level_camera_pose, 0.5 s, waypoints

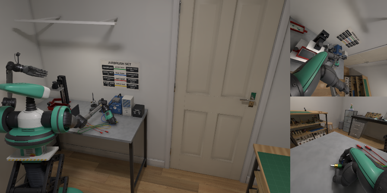R -272 1094 1754, 53 85 0, 11 -7 -99, 14, tips 17 26 106, 17 67 108, 7 43 74, -10 40 66, -21 39 59. L -824 548 1649, 96 15 -24, -15 -43 -89, 96, tips 15 12 123, 21 -106 124, 4 -106 125, -13 -107 122, -28 -104 102. Base. Camera 1097, 0 42 91, 100 0 0
R432773689553585500511493401014t500500500i500500500m500500500r500500500l500500500 L294637662596515476485457411096t500500500i500500500m500500500r500500500l500500500 B500500500

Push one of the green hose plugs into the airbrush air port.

R432774688545589494512487402014i500501500l499500500
